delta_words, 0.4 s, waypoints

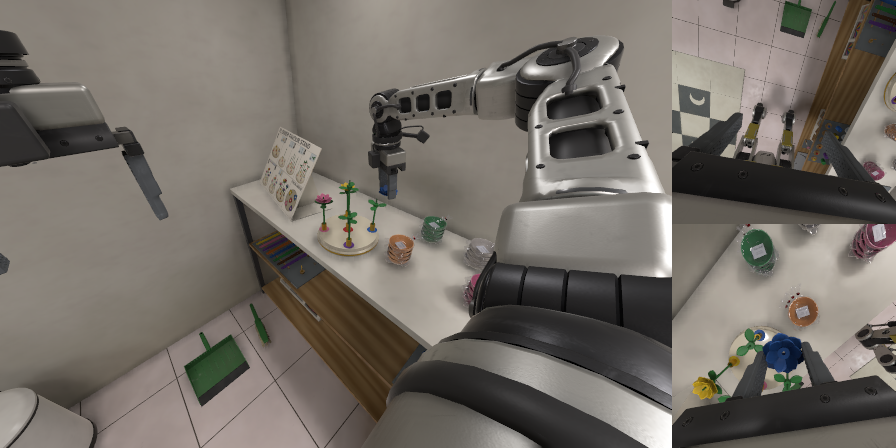R 142 276 560, 14 99 3, 21 0 -98, 47. L -247 131 179, 0 100 0, 71 0 71, 110. Base. Head -45 35. Camera 502, 0 57 82, 100 0 0

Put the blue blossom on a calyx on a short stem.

R right 0 tipaway 0 close 10 L right 0 tipaway 0 B531500500
